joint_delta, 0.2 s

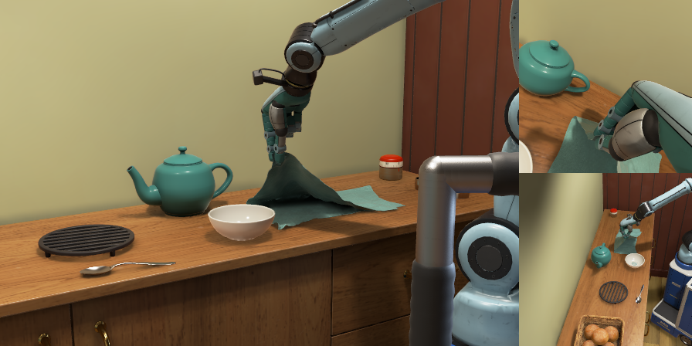R joints -55 -14 15 115 -34 38 57, 588 381 140, 0 0 -100, 94 34 0, 0, tips 16 47 148, 25 57 149, 8 59 150, -12 51 67, -26 50 60. Camera -922 397 433, 98 1 -22, 1 -100 -1

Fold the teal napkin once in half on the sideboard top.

Rt505535484i498484493m497483490r500500500l500500500
